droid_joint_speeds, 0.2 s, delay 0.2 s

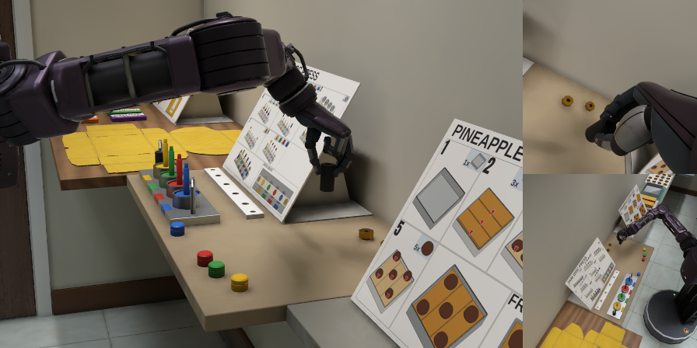R joints 127 65 -130 106 64 -79 92, 505 -374 147, 1 -1 -100, 65 -76 1, 16, tips 13 23 104, 20 52 106, 4 51 105, -9 35 48, -18 34 43. Torso joints 578. Base. Camera -443 -1050 463, 73 63 -27, 66 -75 1

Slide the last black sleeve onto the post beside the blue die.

[0.09, -0.18, -0.07, 0.49, -0.02, 0.23, 0.01, 0.99, 0.000, 0.000, 0.000, 0.000, 0.000, 0.000, 0.000, 0.000, 0.000, 0.000, 0.000, 0.000, 0.000, 0.000, 0.000, 0.004, 0.000, 0.000, 0.00]
